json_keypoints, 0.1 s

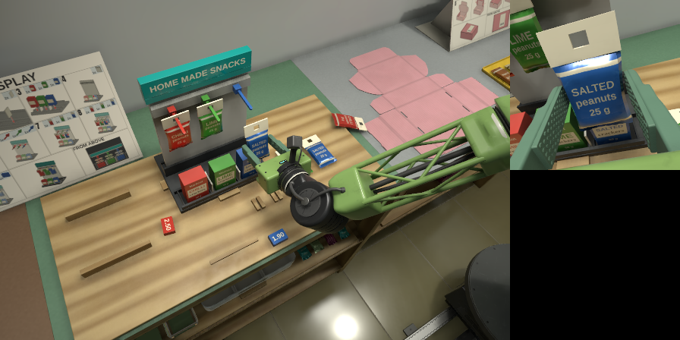R 1136 53 181, 64 -72 -26, -75 -66 0, 59. Base. Camera 1066 561 806, 8 -57 -82, -98 -21 5
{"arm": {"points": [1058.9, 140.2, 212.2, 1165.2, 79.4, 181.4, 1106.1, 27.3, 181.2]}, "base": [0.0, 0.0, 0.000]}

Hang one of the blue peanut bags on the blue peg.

{"arm": {"points": [1059.6, 139.8, 211.8, 1164.0, 76.5, 183.0, 1109.3, 28.3, 183.2]}, "base": [0.1, 0.0, 0.000]}
